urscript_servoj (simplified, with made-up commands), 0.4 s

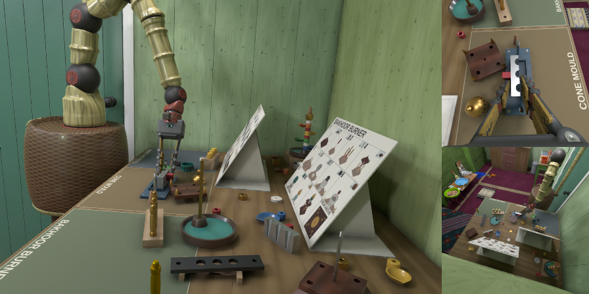R joints 15 6 45 109 -69 31 -40, 422 -243 56, -1 -50 -87, -100 1 0, 27. Torso joints 210. Base. Camera 624 -1232 374, -2 97 -22, 100 3 6
servoj([0.2599, 0.1070, 0.7816, 1.9029, -1.2097, 0.5459, -0.6985])
rq_move(202)
set_torso([0.210])
set_base([0.000, 0.000, 0.0000])

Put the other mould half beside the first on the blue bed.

servoj([0.2595, 0.0976, 0.7580, 1.9201, -1.1856, 0.5516, -0.7263])
